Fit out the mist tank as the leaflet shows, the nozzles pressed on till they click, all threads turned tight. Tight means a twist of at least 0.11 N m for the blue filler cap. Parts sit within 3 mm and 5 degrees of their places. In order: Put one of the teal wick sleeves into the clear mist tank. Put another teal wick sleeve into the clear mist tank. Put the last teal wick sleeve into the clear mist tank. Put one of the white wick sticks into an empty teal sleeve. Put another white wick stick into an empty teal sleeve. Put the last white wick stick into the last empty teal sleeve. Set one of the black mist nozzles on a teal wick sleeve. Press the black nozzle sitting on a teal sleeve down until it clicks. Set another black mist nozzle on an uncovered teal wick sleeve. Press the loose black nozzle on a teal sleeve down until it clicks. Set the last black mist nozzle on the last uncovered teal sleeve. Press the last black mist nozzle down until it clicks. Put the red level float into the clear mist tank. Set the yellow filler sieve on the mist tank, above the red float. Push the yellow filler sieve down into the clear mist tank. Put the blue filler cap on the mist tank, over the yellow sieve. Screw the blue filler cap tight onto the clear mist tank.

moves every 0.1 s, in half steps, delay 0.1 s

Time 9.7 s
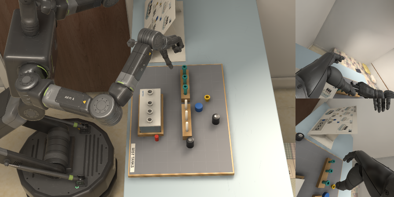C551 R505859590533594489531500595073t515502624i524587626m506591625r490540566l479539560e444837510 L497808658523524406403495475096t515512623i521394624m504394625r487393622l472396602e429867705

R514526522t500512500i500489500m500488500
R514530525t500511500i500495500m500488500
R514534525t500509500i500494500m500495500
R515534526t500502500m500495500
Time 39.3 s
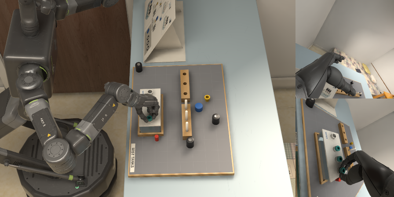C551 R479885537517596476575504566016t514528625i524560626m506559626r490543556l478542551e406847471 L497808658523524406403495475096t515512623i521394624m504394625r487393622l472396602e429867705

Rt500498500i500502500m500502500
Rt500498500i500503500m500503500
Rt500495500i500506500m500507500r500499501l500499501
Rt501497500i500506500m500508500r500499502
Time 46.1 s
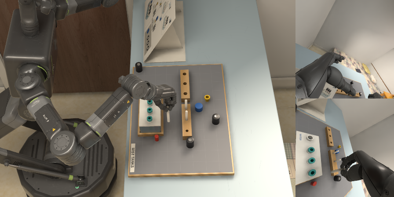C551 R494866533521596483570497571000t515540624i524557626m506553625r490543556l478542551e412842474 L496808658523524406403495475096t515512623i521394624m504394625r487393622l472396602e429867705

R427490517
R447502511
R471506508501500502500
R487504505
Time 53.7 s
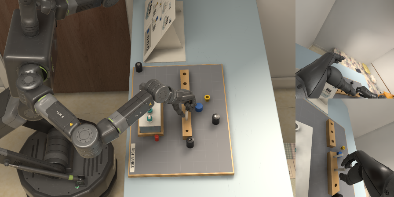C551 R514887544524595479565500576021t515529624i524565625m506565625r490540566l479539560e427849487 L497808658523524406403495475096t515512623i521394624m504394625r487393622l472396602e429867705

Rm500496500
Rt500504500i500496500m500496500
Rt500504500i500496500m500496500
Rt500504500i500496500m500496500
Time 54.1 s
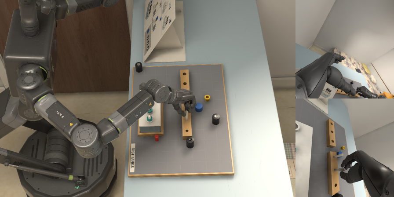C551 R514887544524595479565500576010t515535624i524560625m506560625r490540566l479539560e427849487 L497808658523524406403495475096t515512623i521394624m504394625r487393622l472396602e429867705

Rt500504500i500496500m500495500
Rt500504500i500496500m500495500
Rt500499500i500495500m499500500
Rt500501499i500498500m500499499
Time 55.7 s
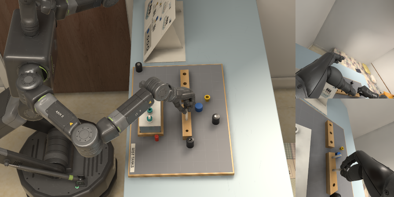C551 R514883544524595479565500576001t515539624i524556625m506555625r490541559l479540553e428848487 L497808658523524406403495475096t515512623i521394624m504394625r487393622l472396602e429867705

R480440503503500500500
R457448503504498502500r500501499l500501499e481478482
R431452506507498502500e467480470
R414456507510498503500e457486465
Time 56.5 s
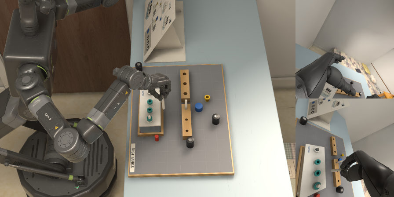C551 R489864546522597488563495577001t515539624i524556625m506555625r490542557l478541551e417841478 L496808658523524406403495475096t515512623i521394624m504394625r487393622l472396602e429867705

R437494506505498503500m500494497
R458506505t501510497
R481506502
hold
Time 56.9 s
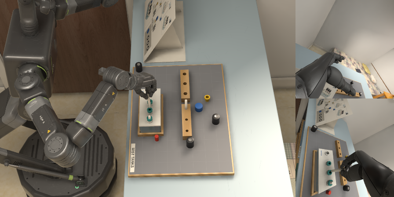C551 R478864547521597491563494578001t515539624i524555625m507555625r489543556l478541551e409841473 L496808658523524406403495475096t515512623i521394624m504394625r487393622l472396602e429867705

hold
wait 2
R498500501496500501500
R501504502492500503500
R504506502492500503500
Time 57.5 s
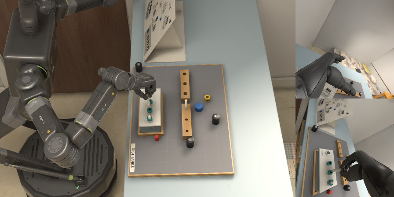C551 R477864547520597490563495578001t515539624i524555625m507555625r489543556l478541551e409841473 L497808658523524406403495475096t515512623i521394624m504394625r487393622l472396602e429867705

R503508500494500502500
R498508501
R496508501
R497504500
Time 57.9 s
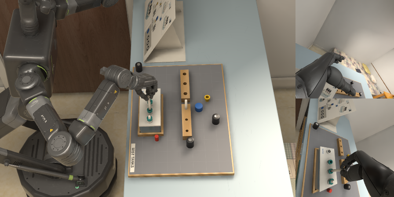C551 R478866547518597486563500578001t515539624i524555625m507555625r489543556l478541551e412841474 L497808658523524406403495475096t515512623i521394624m504394625r487393622l472396602e429867705

hold
hold
hold
R497512500
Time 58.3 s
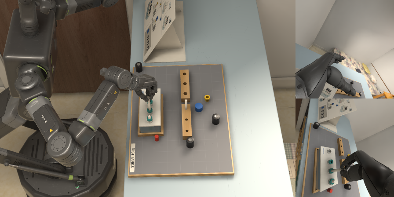C551 R478867547519597486563499578001t515539624i524555625m507555625r489543556l478541551e411842474 L497808658523524406403495475096t515512623i521394624m504394625r487393622l472396602e429867705

R497528500
R497540500
R498542501
R498542501
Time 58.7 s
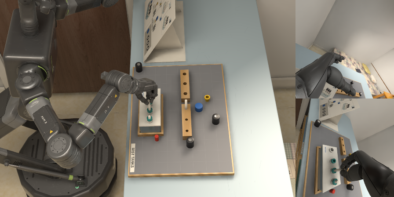C551 R478873547519597486563499578001t515539624i524555625m507555625r489543556l478541551e410843473 L497808658523524406403495475096t515512623i521394624m504394625r487393622l472396602e429867705

R497538500
R497530500
R497520500t500508497i499496499m499496498
R498508501t500503499i500499499m500499499
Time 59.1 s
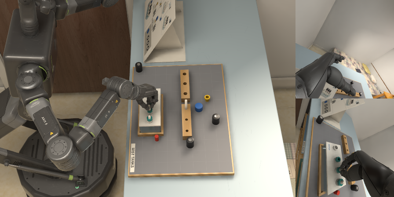C551 R478881547519597486563499578001t515539624i524555625m507555625r489543556l478541551e409846473 L497808658523524406403495475096t515512623i521394624m504394625r487393622l472396602e429867705

R498502501t500499500i500501500m500501500
Rt500499500i500501500
Rt500498500i500502500m500502500
Rt500498500i500503500m500502500
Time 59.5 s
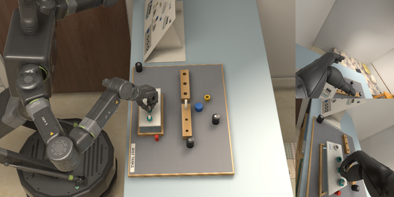C551 R478882547519597486563499578004t515537624i524557625m507556625r489543556l478541551e409847473 L497808658523524406403495475096t515512623i521394624m504394625r487393622l472396602e429867705

Rt500494500i500506500m500506500r500499501l500499501
Rr500500503l501498503
Ri500503500r500499504l501498505
Rr501497505l501499503
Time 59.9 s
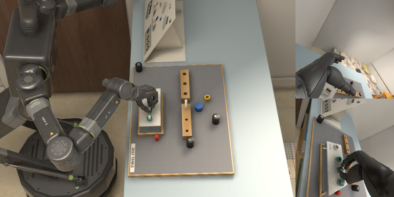C551 R478882547519597486563499578015t515532624i524562625m507562625r490543558l478540553e409847473 L497808658523524406403495475096t515512623i521394624m504394625r487393622l472396602e429867705

Rr500498506l500500502
Rr500500503l500500502
Rr500501503
Rr500500502
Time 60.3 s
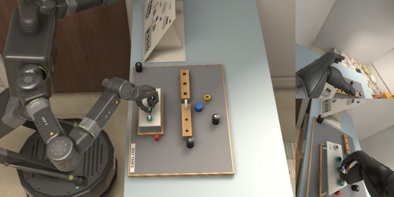C551 R478882547519597486563499578016t515531624i524563625m507562625r490541564l478539557e409847473 L497808658523524406403495475096t515512623i521394624m504394625r487393622l472396602e429867705

Rl501500502
hold
R499486498r500500501
R499468498l500500501
R511456504t500498500i500502500m500502500l500500501
R531460511498498497500
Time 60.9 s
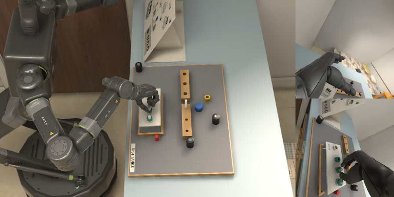C551 R478879547519597486563499578016t515531624i524563625m507562625r490540566l479539559e409846473 L497808658523524406403495475096t515512623i521394624m504394625r487393622l472396602e429867705

R558472516496496495500t500498500m500502500e548486529
R578484522495494497500
R591492525496494495500
R594500526495496494500
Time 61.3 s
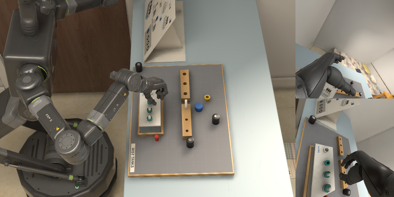C551 R489874550521597484561500580020t515529624i524564625m507565625r490540566l479539559e419844479 L497808658523524406403495475096t515512623i521394624m504394625r487393622l472396602e429867705

R588508522495496494500
R580514521495496494500
R564518516
R541522511e523504526
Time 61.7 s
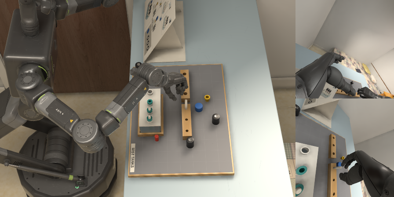C551 R508875556524595482558501581021t515529624i524564625m507565625r490540566l479539559e431845490 L497808658523524406403495475096t515512623i521394624m504394625r487393622l472396602e429867705

R519518505
R506506501500500497500
hold
hold
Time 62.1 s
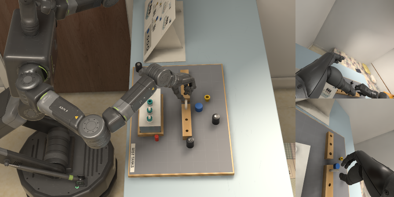C551 R514879557525595482558500582021t515529624i524565625m507565625r490540566l479539559e434845493 L497808658523524406403495475096t515512623i521394624m504394625r487393622l472396602e429867705

hold
R498510501
R497522500
R497528500
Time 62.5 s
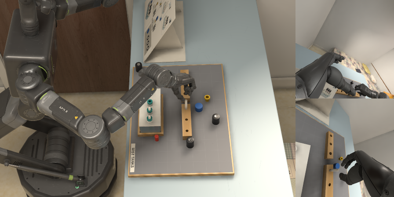C551 R514879557526595482558500582021t515529624i524565625m507565625r490540566l479539559e434846493 L497808658523524406403495475096t515512623i521394624m504394625r487393622l472396602e429867705

R497524500
R497522500
R499520498
hold
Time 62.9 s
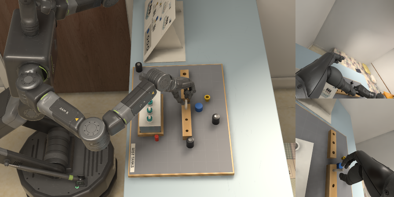C551 R514885557526595482558500582021t515529624i524565625m507565625r490540566l479539559e433848493 L497808658523524406403495475096t515512623i521394624m504394625r487393622l472396602e429867705

hold
R498498501
Rt500505500i500496500m500495500
hold
Rt500505500i500495500m500495500
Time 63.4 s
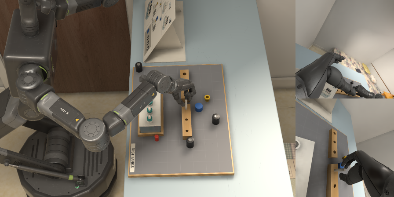C551 R514887557526595482558500582019t515530624i524564625m507564625r490540566l479539559e433849493 L497808658523524406403495475096t515512623i521394624m504394625r487393622l472396602e429867705

Rt500505500i500495500m500495500
Rt500504500i500495500m500495500
Rt500504500i500495500m500495500
Rt500505500i500495500m500495500
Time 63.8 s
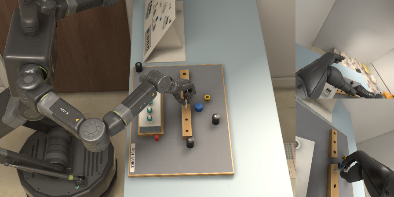C551 R514887557526595482558500582006t515536624i524558625m507557625r490540566l479539559e433849493 L497808658523524406403495475096t515512623i521394624m504394625r487393622l472396602e429867705

Rt500500499i500495500m500499500
Rt500504498i499499499m500498499
Rt501509497i498498499m499497498r500500498l500500499
Rt501512496i498498498m499496497r500500497l501500497
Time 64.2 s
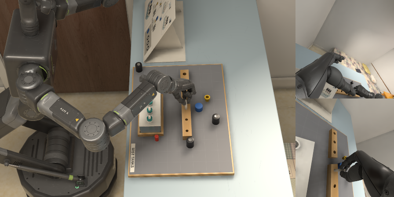C551 R514887557526595482558500582004t515536625i524554626m507555626r490540566l479539559e433849493 L497808658523524406403495475096t515512623i521394624m504394625r487393622l472396602e429867705

Rt501509497m499497498
Rt500507498i499495498r500500497l501501497
Rr500500497l501500498
Rl500500498
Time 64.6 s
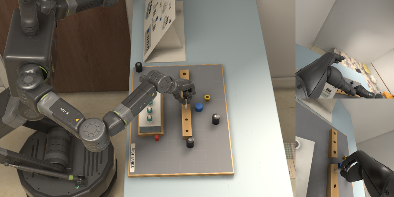C551 R514887557526595482558500582002t515539624i523556625m506555625r490540563l479539556e433849493 L497808658523524406403495475096t515512623i521394624m504394625r487393622l472396602e429867705

Rr500500497l500500498
hold
R497494500r500501497l500501498
R497482500
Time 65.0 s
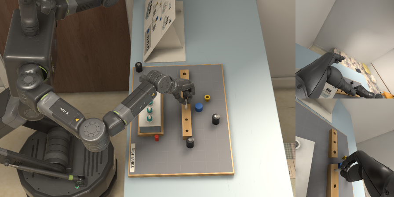C551 R514887557526595482558500582002t515538624i523555625m506555625r490540559l479540554e433849493 L497808658523524406403495475096t515512623i521394624m504394625r487393622l472396602e429867705

R497468500
R499452498r500501498l500501499
R494440499
R477440500501498502500
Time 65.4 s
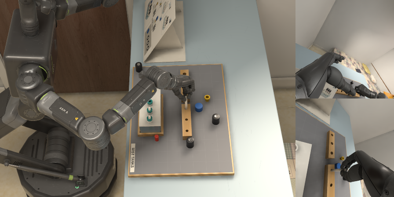C551 R514880557526595482558500582002t515538624i523555625m506555625r490542557l478541552e433847493 L497808658523524406403495475096t515512623i521394624m504394625r487393622l472396602e429867705

R457448500502498503500
R434454500504498505500e472478471
R414456501504498505500
R403460502505498506500
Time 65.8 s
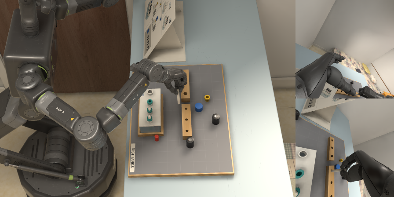C551 R504869557524596484557499582002t515538624i523555625m506555625r490542557l478541552e431843490 L497808658523524406403495475096t515512623i521394624m504394625r487393622l472396602e429867705

R403468502507498505500t500508497m500496498r499501499l500500499
R407476501505496506500t500509497i499495498m500495498
R417486501504496505500t500510497i499494498
R438496502502498503500
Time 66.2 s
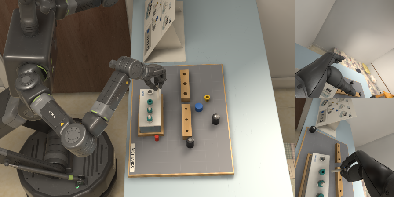C551 R485864557521597488555499584001t515539624i523555625m506555625r490543556l478541551e422840482 L497808658523524406403495475096t515512623i521394624m504394625r487393622l472396602e429867705

R458506502
R478506502i499495498
hold
R497498500501500502500
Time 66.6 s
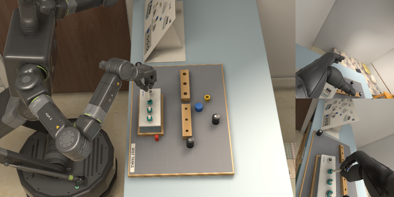C551 R478864558521597488555498584001t515539624i524554625m506555625r490543556l478541551e418841479 L497808658523524406403495475096t515512623i521394624m504394625r487393622l472396602e429867705

hold
hold
R500504500499500498500
R501508502499500496500
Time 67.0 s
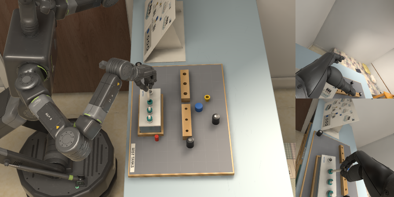C551 R477864558520597489555498584001t515539624i524554625m506555625r490543556l478541551e418841478 L497808658523524406403495475096t515512623i521394624m504394625r487393622l472396602e429867705

R501510502
R500506500
R497506500
R497506500e498498497
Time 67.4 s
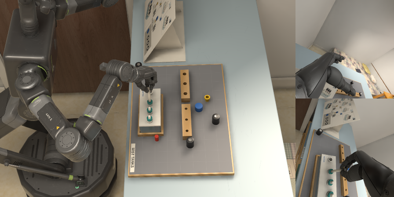C551 R478867558522597489555498584001t515539624i524554625m506555625r490543556l478541551e418842478 L497808658523524406403495475096t515512623i521394624m504394625r487393622l472396602e429867705

Re499498498
hold
R498496501
hold
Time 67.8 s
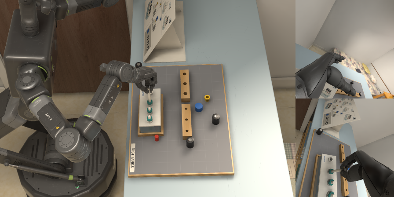C551 R478867558522597489555497584001t515539624i524554625m506555625r490543556l478541551e417842478 L497808658523524406403495475096t515512623i521394624m504394625r487393622l472396602e429867705

hold
R498512501
R498528501
R497540500
R499542498
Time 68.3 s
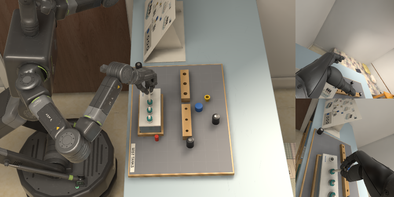C551 R478870558522597489555498584001t515539624i524554625m506555625r490543556l478541551e417843478 L497808658523524406403495475096t515512623i521394624m504394625r487393622l472396602e429867705

R499542498
R497538500
R497530500
R497520500t500507498i499496499m500496498
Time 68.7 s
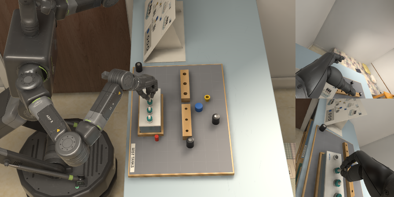C551 R478879558522597489555498584001t515539624i524554625m506555625r490543556l478541551e416847477 L497808658523524406403495475096t515512623i521394624m504394625r487393622l472396602e429867705

R497510500t500502499i500499499m500499499
Rt500499500i500501500m500501500
Rt500499500m500501500
Rt500498500i500502500m500502500
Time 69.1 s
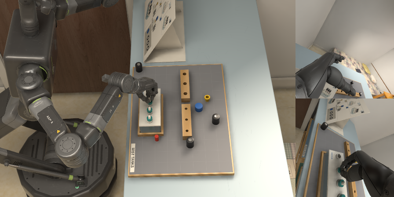C551 R478883558522597489555498584002t514538624i524555625m506555625r490543556l478541551e415848477 L497808658523524406403495475096t515512623i521394624m504394625r487393622l472396602e429867705

Rt500498500i500503500m500503500
Rt500494500i500506500m500507500r500499501l500499501
Ri500506500r501497503l501498503
Rm500504500r500498506l501498505
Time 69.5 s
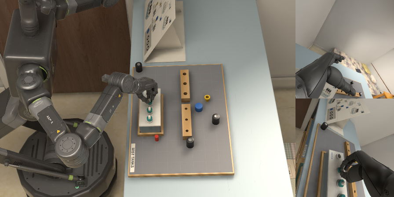C551 R478882558522597489555498584009t514535624i524558625m506559625r490542556l478541551e415848477 L497808658523524406403495475096t515512623i521394624m504394625r487393622l472396602e429867705

hold
Rr500500503
Rr500500502l500500502
Rr500500502
Rr500500502
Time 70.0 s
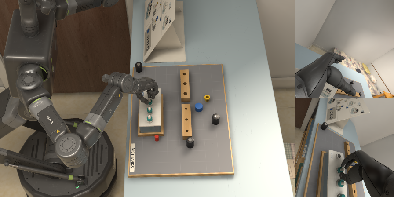C551 R478882558522597489555498584017t514531624i524563625m506563625r490540562l478539557e415848477 L497808658523524406403495475096t515512623i521394624m504394625r487393622l472396602e429867705

Rr500500502l501500502
Rr500500502
R498486501r500500502
R498468501l500500501e504482502
R495460514500496500500t501494500i500506500m501506500
R491468540499488498500t501488500i500512500m501512500
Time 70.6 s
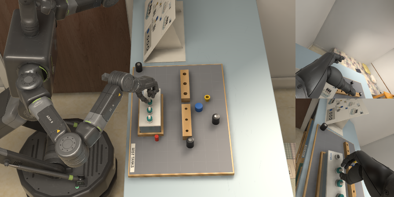C551 R478880558522597489555498584017t514531624i524563625m506563625r490540565l479539559e416846477 L497808658523524406403495475096t515512623i521394624m504394625r487393622l472396602e429867705

R486484569498480497500
R482496590498476497500t500493500
R478504601498476497500
R476510605499478498500
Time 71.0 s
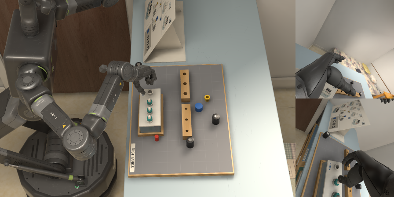C551 R476876571525596490544498590039t515520624i524574625m507574625r490540566l478539559e424845483 L497808658523524406403495475096t515512623i521394624m504394625r487393622l472396602e429867705

R476516605499478498500e561500569
R477518604499478498500e558500571
R479520603498478497500e555504577
R478524601499480498500e550510577
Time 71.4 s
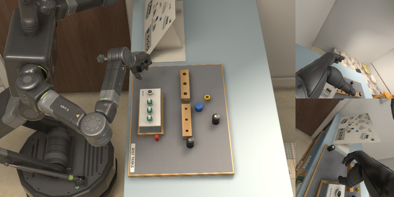C551 R471879593527596493529499596041t515519624i524575625m507575625r490540566l478539559e437845497 L497808658523524406403495475096t515512623i521394624m504394625r487393622l472396602e429867705

R478526596500480497500
R479532587500482497500
R483532569499486498500
R488530543
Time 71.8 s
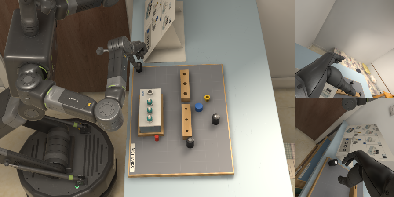C551 R467885613529596496515500599041t515519624i524575625m507575625r490540566l478539559e446847514 L497808658523524406403495475096t515512623i521394624m504394625r487393622l472396602e429867705

R493520521
R497508505
R499500498502500499500
hold
